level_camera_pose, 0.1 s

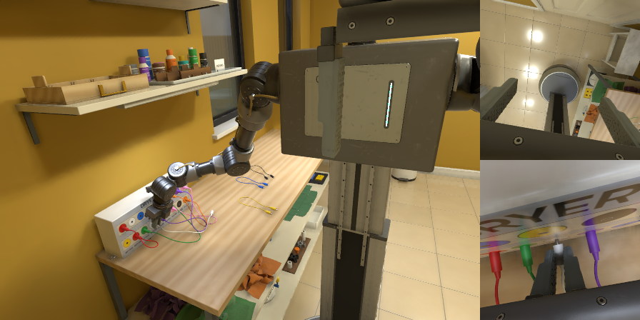R -410 654 970, -38 90 21, 48 0 88, 11. L 121 75 182, 0 100 0, -85 0 52, 110. Base. Camera 717, -3 38 93, 100 8 0
R397664493462590521548500588011 L530519296500600500415500552110 B500500500

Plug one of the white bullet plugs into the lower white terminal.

R396663493462590521548500588000 L530519295
